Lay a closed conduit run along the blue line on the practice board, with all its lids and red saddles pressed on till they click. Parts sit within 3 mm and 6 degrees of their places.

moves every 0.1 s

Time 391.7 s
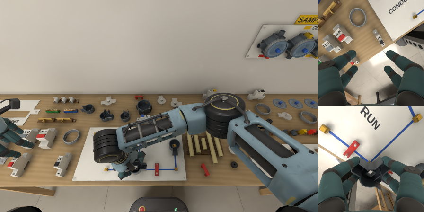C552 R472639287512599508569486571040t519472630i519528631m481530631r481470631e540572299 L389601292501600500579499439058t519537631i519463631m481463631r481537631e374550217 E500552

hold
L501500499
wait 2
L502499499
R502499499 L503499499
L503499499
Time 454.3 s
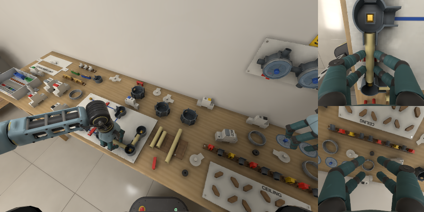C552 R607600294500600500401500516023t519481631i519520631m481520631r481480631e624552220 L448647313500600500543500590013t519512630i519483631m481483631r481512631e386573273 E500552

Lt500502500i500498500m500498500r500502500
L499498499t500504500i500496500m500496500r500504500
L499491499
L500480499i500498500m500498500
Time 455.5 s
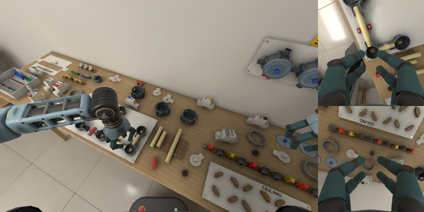C552 R607600294500600500401500516023t519481631i519520631m481520631r481480631e624552220 L465625305500600499576500565023t519520631i519481631m481481631r481519631e391569281 E500552

L558498470500555500500e544505536
L557500469500555500500
L550502472500551499500
L542506476500544499500
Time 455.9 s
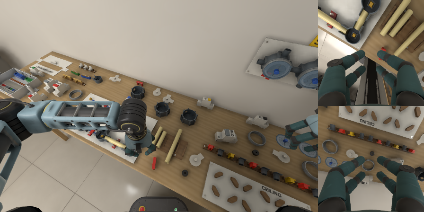C552 R607601294500600500401500516023t519481631i519520631m481520631r481480631e624552219 L481625297499600500599501515023t519520631i519481631m481481631r481519631e405571292 E500552

L535513480500530499500
R498499499 L529519484
L519516489
L509509494
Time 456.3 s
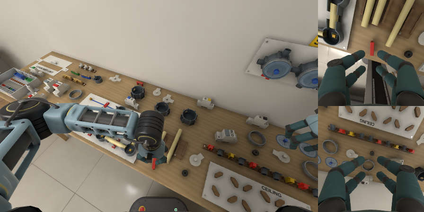C552 R607601294500600500401500516023t519481631i519520631m481520631r481480631e624552220 L493631291499600500599501489023t519520631i519481631m481481631r481519631e416574296 E500552

hold
hold
hold
hold
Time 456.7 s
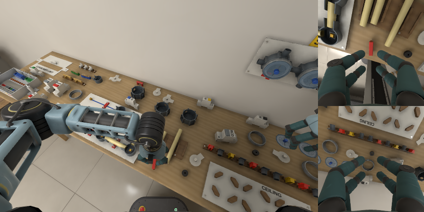C552 R607601294500600500401500516023t519481631i519520631m481520631r481480631e624552220 L493631291500600500599500489023t519520631i519481631m481481631r481519631e417574296 E500552

L499515499
L498531499501501500500
L498541499
L498541499
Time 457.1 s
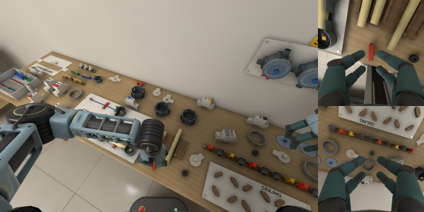C552 R607601294500600500401500516023t519481631i519520631m481520631r481480631e624552220 L493641291499600500599501488023t519520631i519481631m481481631r481519631e417577295 E500552

L498536499
L498528499
L499517499
L499508499
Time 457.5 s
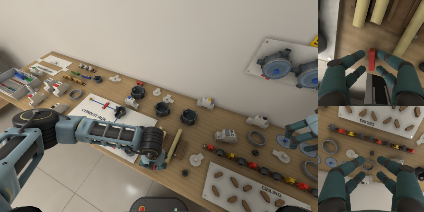C552 R607601294500600500401500516023t519481631i519520631m481520631r481480631e624552220 L493650291500600500599500488023t519520631i519481631m481481631r481519631e417581293 E500552

hold
hold
hold
Lt500496500i500505500m500504500r500495500
hold
